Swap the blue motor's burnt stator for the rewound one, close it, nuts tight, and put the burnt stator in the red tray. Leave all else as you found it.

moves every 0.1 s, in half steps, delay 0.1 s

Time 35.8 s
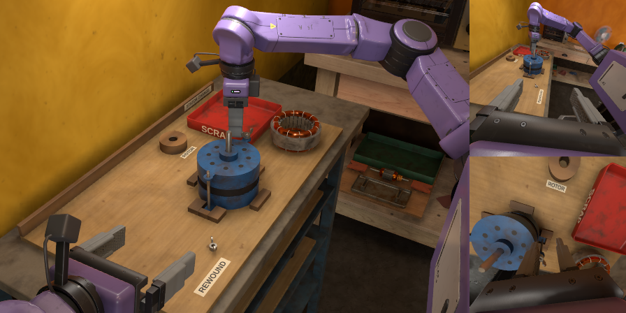C536 R502647476500600500504500600034e584601482 L476618363544528585589497455094e515594261

R509498484
hold
hold
R503500499
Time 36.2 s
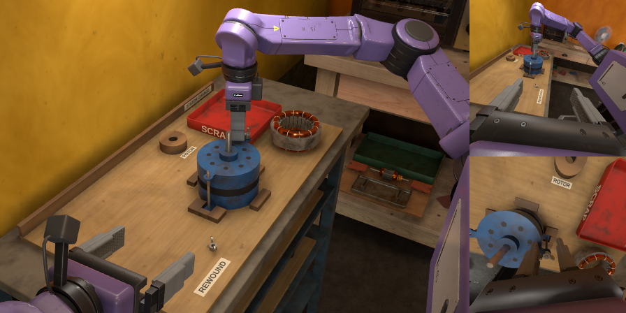C536 R503647473500600500504500600034e585601482 L476618363544528585589497455094e515594261

hold
R504500500
R518500499
R535500500
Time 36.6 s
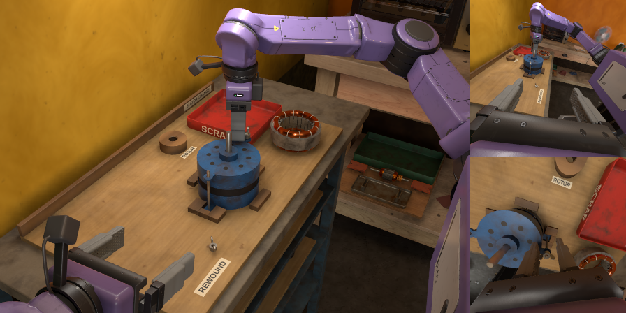C536 R503647473500600500504500600034e586601482 L476619363544528585589497455094e515594261

R548500499
R553500499
R546498505
R534498513
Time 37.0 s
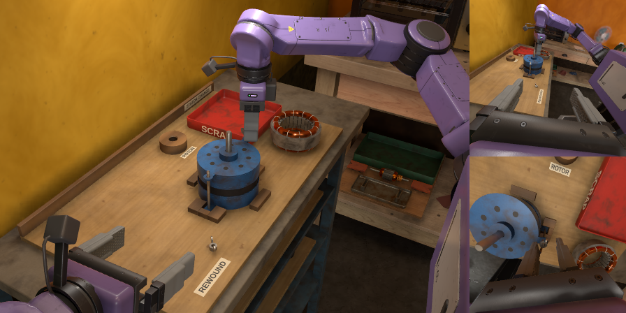C536 R511647473500600500504500600034e592602484 L476618363544528585589497455094e515594261

R518498528
R509500539
R497500540
R487500534
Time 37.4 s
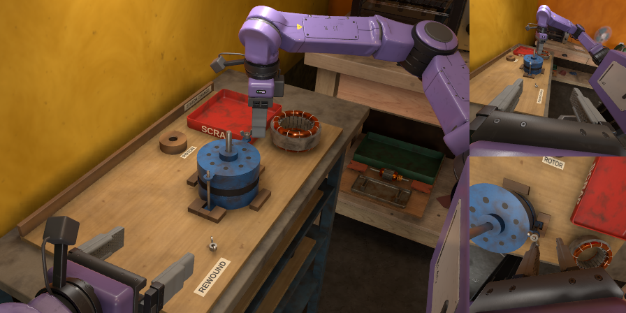C536 R514647477500600500504500600035e596603486 L476619362544528585589497455094e515594261

R471500522
R458500510
R450500504
R446500503
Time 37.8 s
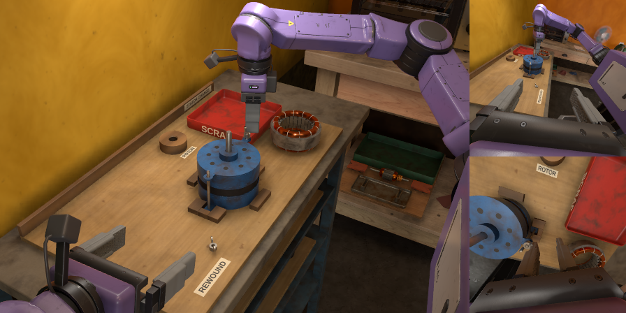C536 R509647481500600500504500600034e593603485 L476618363544528585589497455094e515594261

R454500495
R467500485
R482498470
R491500461
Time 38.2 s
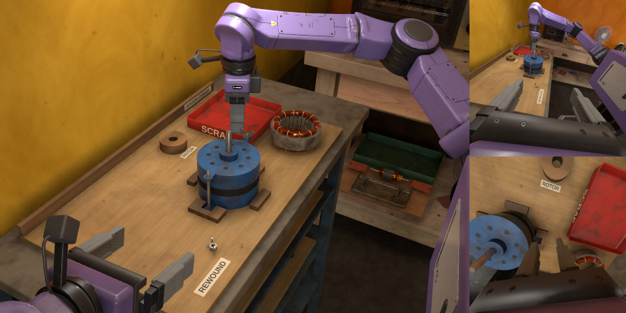C536 R502647480500600500504500600034e586601482 L476619363544528585589497455094e515594261

R503500460
R513500466500502500500
R529498478500512500500
R540498489500524500500
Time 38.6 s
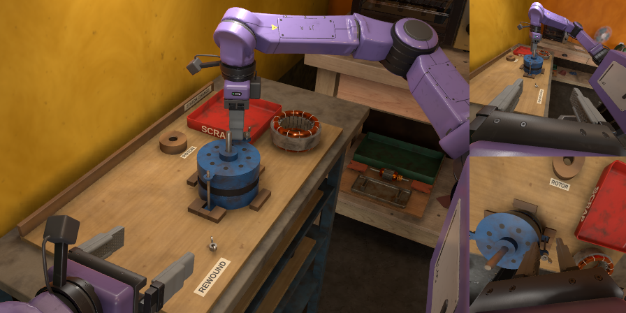C536 R502647474500600500505500600034e585601482 L476619363544528585589497455094e515594261

R533498490499536502500
R518500488500540500500
R505500489500530500500
hold
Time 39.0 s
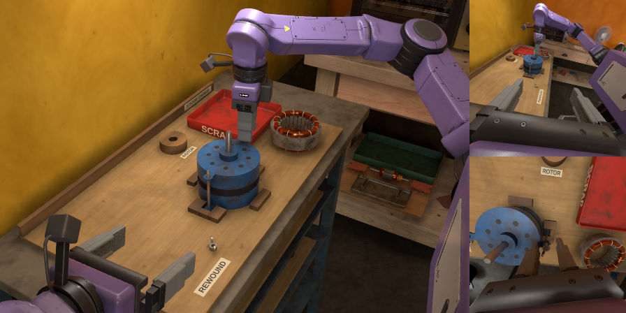C536 R507646472500600500524500597034e590602483 L476618363544528585589497455094e515594261

R499500497500506500500
R502500501500502500466
R502500501
hold
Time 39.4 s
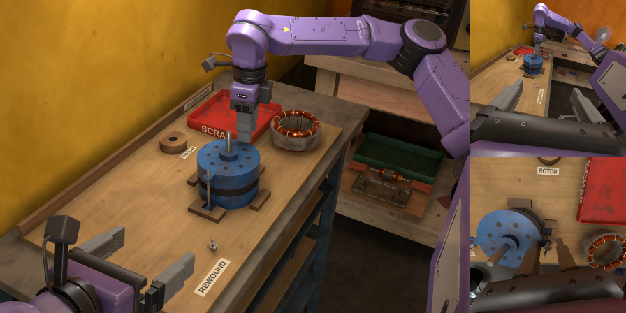C536 R507647471500600500528500596020e590602483 L476618363544528585589497455094e515594261

hold
R500498500500498500500
R500496500500484500500
R500492500500472500500
R500492500500474500500
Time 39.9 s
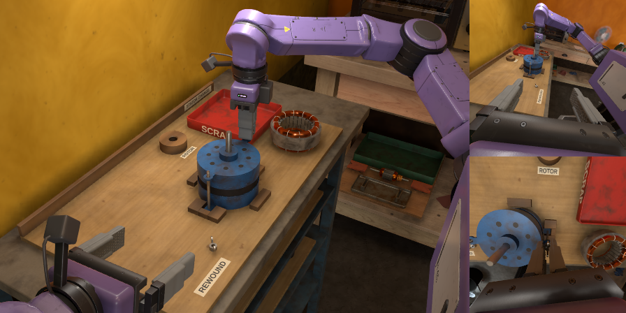C536 R507646471500600500526500596013e590602483 L476618363544528585589497455094e515594261

R500494500500484500500
R500498500
hold
hold
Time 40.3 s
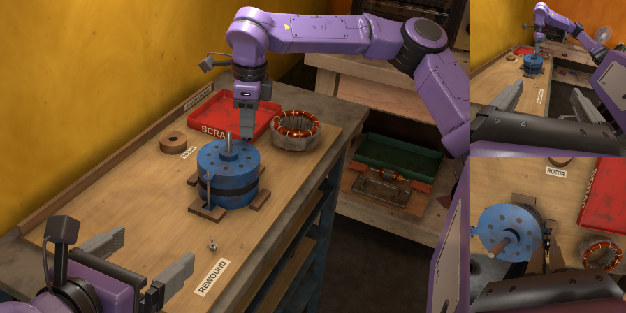C536 R507645471500600500515500599013e590601483 L476618363544528585589497455094e515594261

R504480500
R514466502500498500500
R543480506500490500500
R572514510500484500500e566528525
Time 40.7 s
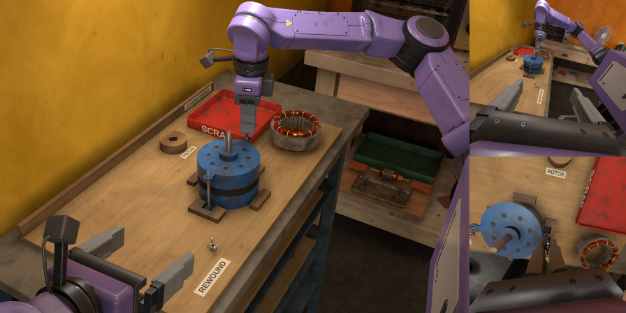C536 R508642471500600500514500599013e590600483 L476619363544528585589497455094e515594261

R592552514498480499500
R596576516498478499500
R580590511499482497500
R560596507501486498500
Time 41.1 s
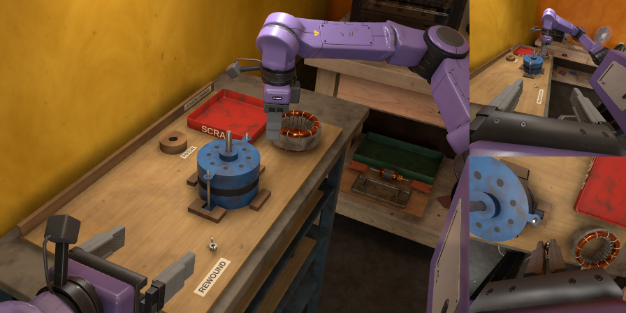C536 R523650474499600500502500600013e603607487 L476618363544528585589497455094e515594261

R536588503
R519576502500496500500
R508556501
R502542501
